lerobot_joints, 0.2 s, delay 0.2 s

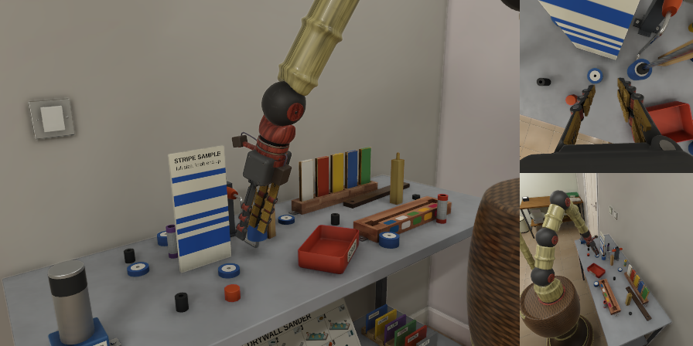R joints -41 32 7 112 -41 15 -113, 526 369 109, 34 6 -94, 22 -98 2, 48. Torso joints 295. Camera -116 905 442, 72 -64 -25, -67 -74 -4
{"j1.pos": -41.1, "j2.pos": 31.9, "j3.pos": 7.3, "j4.pos": 111.5, "j5.pos": -41.0, "j6.pos": 15.5, "j7.pos": -113.1, "grip.pos": 36, "t1.pos": 294.7}

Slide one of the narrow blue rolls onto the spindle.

{"j1.pos": -41.8, "j2.pos": 38.9, "j3.pos": 8.5, "j4.pos": 104.8, "j5.pos": -43.3, "j6.pos": 13.0, "j7.pos": -112.7, "grip.pos": 50, "t1.pos": 294.7}
